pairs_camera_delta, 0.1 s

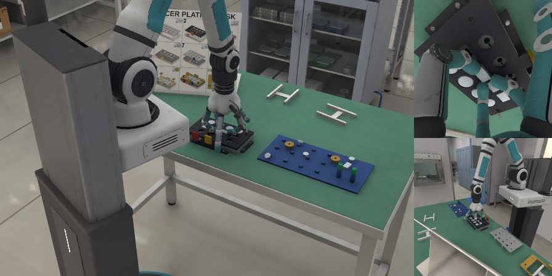R 54 -19 1624, 1 83 56, -86 -28 43, 23, tips 0 -20 133, 94 -30 143, 11 15 132, -11 16 133, -98 -32 141. Base. Camera 919, -1 -83 -56

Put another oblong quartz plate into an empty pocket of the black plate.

position x=+0 y=-1 z=-1 grip=-3 thumb thumb_x=+0 thumb_y=+1 thumb_z=+0 index index_x=+0 index_y=+0 index_z=+0 middle middle_x=-1 middle_y=-1 middle_z=+0 ring ring_x=+0 ring_y=-1 ring_z=+0 little little_x=-1 little_y=+0 little_z=-1
